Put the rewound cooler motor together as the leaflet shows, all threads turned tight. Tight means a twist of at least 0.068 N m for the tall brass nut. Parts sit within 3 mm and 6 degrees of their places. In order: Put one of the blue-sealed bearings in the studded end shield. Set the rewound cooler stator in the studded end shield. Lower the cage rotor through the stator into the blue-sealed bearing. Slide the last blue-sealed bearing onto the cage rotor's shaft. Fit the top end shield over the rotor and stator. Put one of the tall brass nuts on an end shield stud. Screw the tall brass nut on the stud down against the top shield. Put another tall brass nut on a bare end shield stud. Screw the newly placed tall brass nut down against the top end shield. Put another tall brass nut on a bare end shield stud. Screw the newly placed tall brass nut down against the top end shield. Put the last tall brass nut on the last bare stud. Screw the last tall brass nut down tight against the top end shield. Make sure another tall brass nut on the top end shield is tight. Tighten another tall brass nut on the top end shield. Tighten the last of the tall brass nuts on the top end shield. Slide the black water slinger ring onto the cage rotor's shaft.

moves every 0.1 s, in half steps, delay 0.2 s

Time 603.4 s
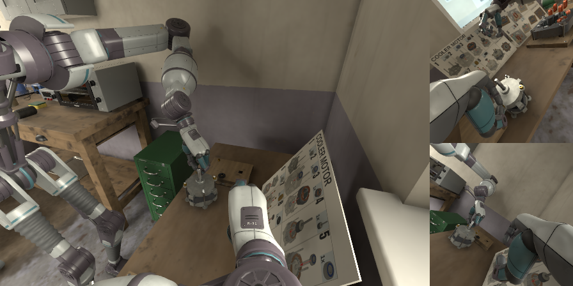C531 R510592325507582556510443582019t524531633i525586635m508554593e399575262 L479613395501600500430500572000t525454633i527429636m509446582e453506516

L496502501500416500500t500503500i500498500e534544459
L496502501500394500500t500503500i499496500
L498500498502382498500e570544397
L497500496502378498500m500500502e573542378
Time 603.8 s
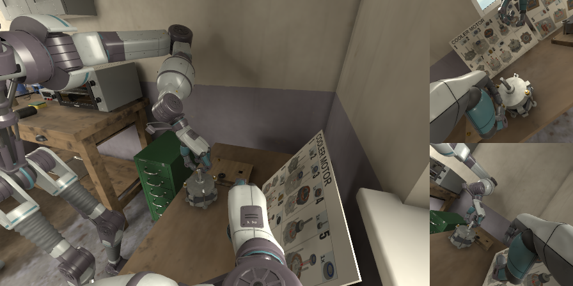C531 R510592325507582556510443582019t524531633i525586635m508554593e399575262 L478613396500600500407500536000t524457633i527427635m509446582e456512514

L497500494504376497500t500501500m500500506
L495502495504372499500t500496500i501503500m500500510e553560379
L495500495504372501500t500495500i501505500
L497498494504390501500e523556420
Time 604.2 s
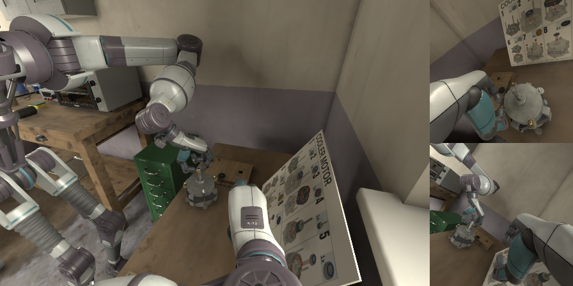C531 R510592325507582556510443582019t524531633i525586635m508554593e399575262 L477613395500600498411499453003t524458633i526424635m509446587e468522494

L498500498506436501500t500501500i500505500
L500500500i500505500
L500500502502496500500t500500499i500501500
Lt500496498i500502498m500500499
